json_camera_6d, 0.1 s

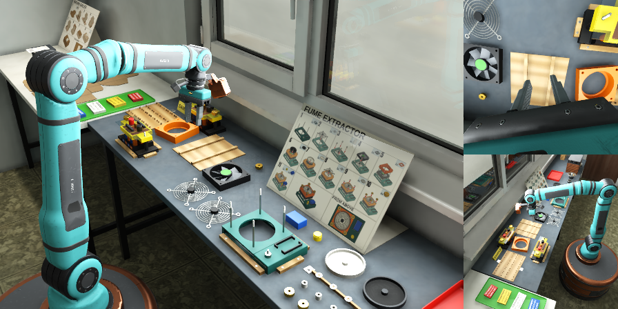R -138 -122 1738, -8 92 39, -81 -29 52, 38. Base. Camera 894, -2 -87 -49
{"arm": {"position": [-0.138, -0.122, 1.738], "rotation": [-0.585, 0.271, -0.764, -0.807, -0.288, 0.515], "gripper": 0.038}, "base": [0.000, 0.000, 0.000]}

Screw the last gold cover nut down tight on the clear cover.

{"arm": {"position": [-0.058, -0.083, 1.713], "rotation": [-0.193, 0.301, -0.934, -0.981, -0.084, 0.176], "gripper": 0.038}, "base": [0.000, 0.000, 0.000]}
